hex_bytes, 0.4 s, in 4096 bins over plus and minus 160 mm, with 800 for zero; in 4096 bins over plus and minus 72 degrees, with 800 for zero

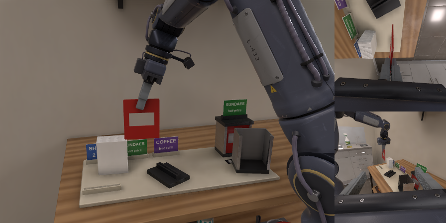R 515 94 629, -97 7 22, 21 -9 97, 110. L -69 184 688, -33 94 -5, 15 0 -99, 2. Base. Camera 442, 0 28 96, 100 -1 0

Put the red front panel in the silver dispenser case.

7FF8037FD800800800000D0976659A82880585AFFB800800800
